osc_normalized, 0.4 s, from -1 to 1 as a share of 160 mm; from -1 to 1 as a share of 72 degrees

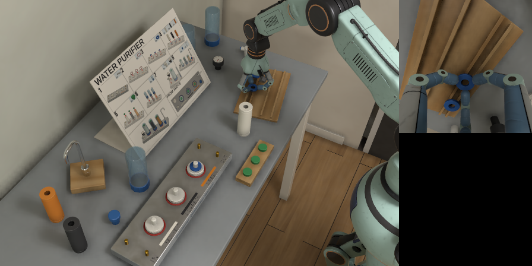R 536 -275 22, -1 1 -100, 98 20 0, 29, tips 0 -23 133, 20 11 132, -19 11 132. Base. Camera 83 899 1189, 33 -58 -75, -87 -49 0

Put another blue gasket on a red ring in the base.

[0.000, 0.350, 0.331, -0.001, -0.002, 0.073, 0.80, 0.000, 0.000, 0.000, 0.000, 0.000, 0.000, 0.000, 0.000, 0.000, 0.000, 0.000, 0.000]
